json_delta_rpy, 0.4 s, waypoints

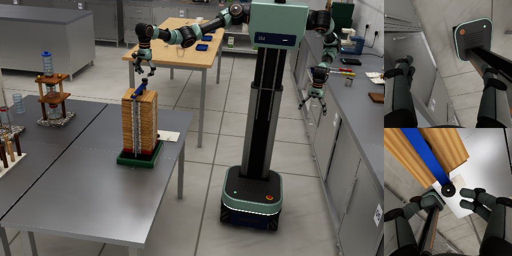R 482 -657 440, 0 0 -100, -45 -89 0, 42, tips 0 -31 130, 12 28 130, -12 28 130. L 124 281 207, 0 0 -100, -27 -96 0, 126, tips 0 75 145, 12 -74 147, -12 -74 147. Base. Camera 2270 -65 1085, -88 -16 -45, -20 98 4

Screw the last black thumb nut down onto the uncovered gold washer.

{"right": {"position": {"x": -0.2, "y": -0.2, "z": 6.7}, "rotation": {"roll": 0.1, "pitch": 0.1, "yaw": 4.5}, "grip": 0.34, "thumb": {"thumb_x": 0.0, "thumb_y": 0.3, "thumb_z": -0.2}, "index": {"index_x": 0.0, "index_y": 1.9, "index_z": 0.0}, "middle": {"middle_x": 0.0, "middle_y": 0.9, "middle_z": 0.1}}, "left": {"position": {"x": -0.1, "y": -0.1, "z": 0.0}, "rotation": {"roll": 0.0, "pitch": -0.1, "yaw": 0.0}}, "base": {"forward": 0.1, "left": 0.0, "turn_left": 0.0}}
